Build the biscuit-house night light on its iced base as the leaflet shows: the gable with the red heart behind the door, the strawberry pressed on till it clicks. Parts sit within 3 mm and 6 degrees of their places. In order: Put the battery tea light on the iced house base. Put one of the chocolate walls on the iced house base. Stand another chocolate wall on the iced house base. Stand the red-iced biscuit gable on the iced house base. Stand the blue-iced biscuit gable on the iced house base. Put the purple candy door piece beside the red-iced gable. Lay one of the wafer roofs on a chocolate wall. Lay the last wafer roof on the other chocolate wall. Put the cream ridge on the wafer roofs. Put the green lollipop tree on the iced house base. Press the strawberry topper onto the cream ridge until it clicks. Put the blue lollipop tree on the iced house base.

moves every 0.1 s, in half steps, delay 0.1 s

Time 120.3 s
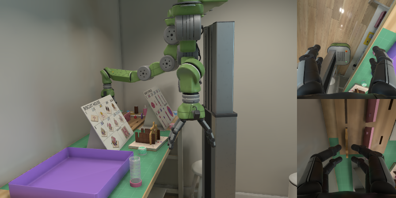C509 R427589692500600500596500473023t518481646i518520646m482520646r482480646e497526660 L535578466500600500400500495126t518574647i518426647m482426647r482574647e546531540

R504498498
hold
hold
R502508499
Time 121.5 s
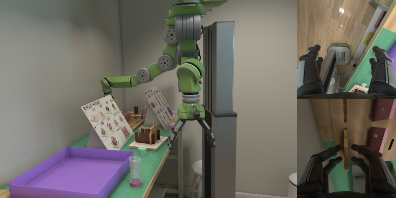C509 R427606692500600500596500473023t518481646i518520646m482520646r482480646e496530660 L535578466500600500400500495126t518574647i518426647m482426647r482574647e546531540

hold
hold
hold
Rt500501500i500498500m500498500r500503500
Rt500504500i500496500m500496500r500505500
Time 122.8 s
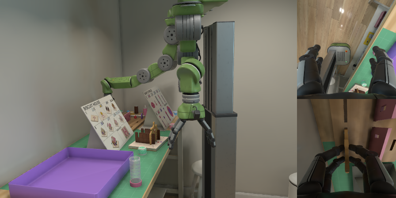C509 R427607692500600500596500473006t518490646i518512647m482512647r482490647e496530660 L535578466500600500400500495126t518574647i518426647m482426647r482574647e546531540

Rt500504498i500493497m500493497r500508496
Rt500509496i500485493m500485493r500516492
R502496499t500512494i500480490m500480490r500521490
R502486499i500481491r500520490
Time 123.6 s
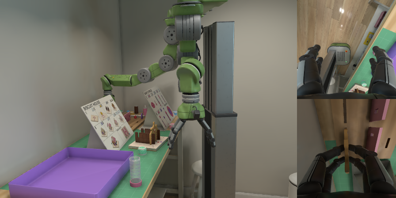C509 R428599692501600502596500472003t518491646i518510646m482510646r482492646e497529659 L535578466500600500400500495126t518574647i518426647m482426647r482574647e546531540

R554414479511508490500
R574426474512508488500
R585438468513508485500
R590452461515506484500
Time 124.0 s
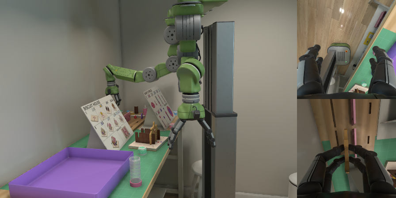C509 R440583688507599510594497466003t518491646i518510646m482510646r482492646e505528654 L536578466500600500400500495126t518574647i518426647m482426647r482574647e546531540

R589462451514506482500
R582478434515506480500
R573494421514504478500
R559506410511504481500
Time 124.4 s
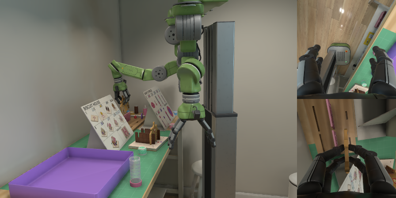C509 R458576676518596521592491462003t518491646i518510646m482510646r482492646e519526645 L536578465500600500400500495126t518574647i518426647m482426647r482574647e546531540

R544512401509504487500
R532512396504502494500
R524510393496502500500
R519506391491502504500
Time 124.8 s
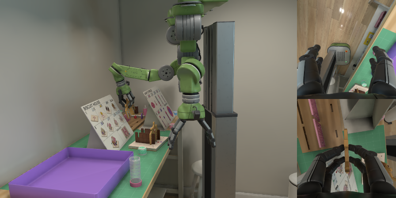C509 R466577655524594525591487460003t518491646i518510646m482510646r482492646e527525639 L535578465500600500400500495126t518574647i518426647m482426647r482574647e546531540

R517506392489502510500e526500490
R525508395485502514500e538504495 Le500496500
R536512399483502515500
R549518403481500516500
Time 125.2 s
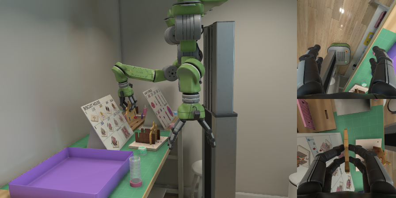C509 R470579632517597517591492460003t518491646i518510646m482510646r482492646e533526637 L535578465500600500400500495126t518574647i518426647m482426647r482574647e546530540

R557522411480500518500
R562524421481500516500e568534525 Le500498500
R558524437483500515500
R545518456487500511500
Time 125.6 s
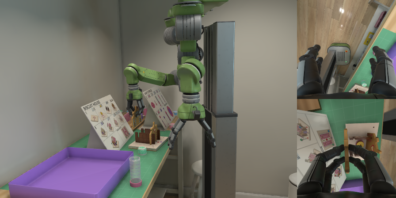C509 R481584613504600506592498461003t518491646i518510646m482510646r482492646e546534640 L536578465500600500400500495126t518574647i518426647m482426647r482574647e546530540

R530512475490500507500
R514506487i500482491r500519491
R505502496
hold
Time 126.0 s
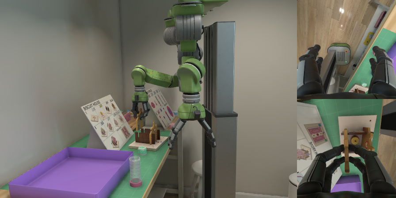C509 R486586608499600500592501461003t518491646i518510646m482510646r482492646e553537645 L536578465500600500400500495126t518574647i518426647m482426647r482574647e546530540

hold
R501510502498500496500
R502522504500502496500
R501528502
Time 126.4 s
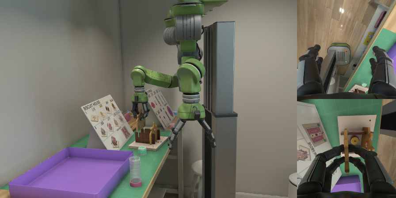C509 R486588608501600500592499460003t518491646i518510646m482510646r482492646e553537644 L536578465500600500400500495126t518574647i518426647m482426647r482574647e546530540

R501530502
R501530502
R501530502
R501530502
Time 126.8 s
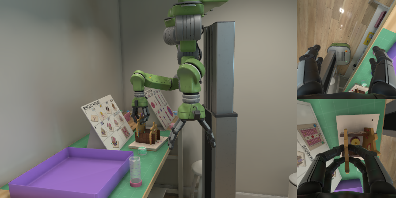C509 R486594608502600500592499460003t518491646i518510646m482510646r482492646e553539644 L536578465500600500400500495126t518574647i518426647m482426647r482574647e546530540

R500530500
R501530502
R501530502
R501526502
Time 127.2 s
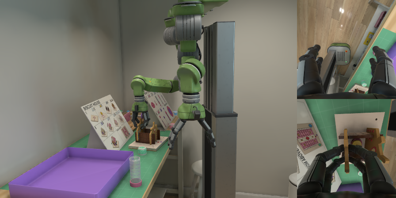C509 R486601608502600500592499460003t518491646i518510646m482510646r482492646e553541644 L536578465500600500400500495126t518574647i518426647m482426647r482574647e546530540

R501522502
R501512502
hold
hold
R500502500t500509496i500486494m500486494r500514494
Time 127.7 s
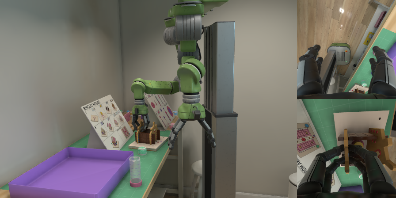C509 R486605608501600500592499460003t518491646i518510646m482510646r482492646e553543645 L536578465500600500400500495126t518574647i518426647m482426647r482574647e546530540

Rt500503499i500495498m500495498r500505498
Rt500499500i500501500m500501500r500499500
Rt500499500i500501500m500501500r500499500
Rt500498500i500501500m500501500r500498500
R501502502t500498500i500502500m500502500r500498500
Rt500494500i500506500m500506500r500493500
Rt500488500i500511500m500511500r500487500
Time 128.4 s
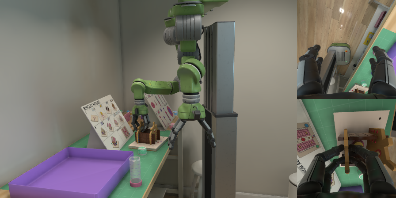C509 R486605608501600500592499460008t518488646i518512646m482513646r482489646e553543645 L536578465500600500400500495126t518574647i518426647m482426647r482574647e546530540

Rt500486500i500514500m500514500r500484500
hold
hold
hold
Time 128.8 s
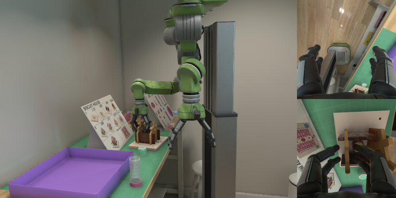C509 R486605608501600500592499460035t518474646i518525646m482526646r482474647e553543645 L536578465500600500400500495126t518574647i518426647m482426647r482574647e546530540

R500498500
R500488500i500501500
R501472502
R503450501
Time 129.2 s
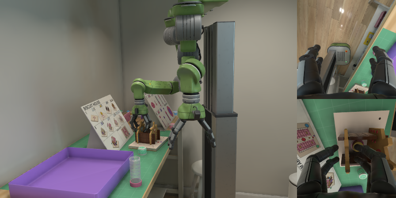C509 R486604608501600500592499460039t518473646i518527646m482528646r482472647e553543645 L536578465500600500400500495126t518574647i518426647m482426647r482574647e546530540

R501434502
R498432501500502500500
R494440505500504500500
R475452523500508500500
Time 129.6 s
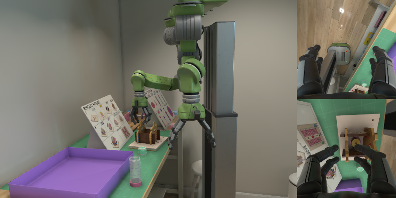C509 R486592608501600500591499459039t518473646i518528646m482528646r482472646e553539644 L536578465500600500400500495126t518574647i518426647m482426647r482574647e546530540

R454462542502512499500
R435472558502514499500
R425478569500516500500
R424478578501518502500
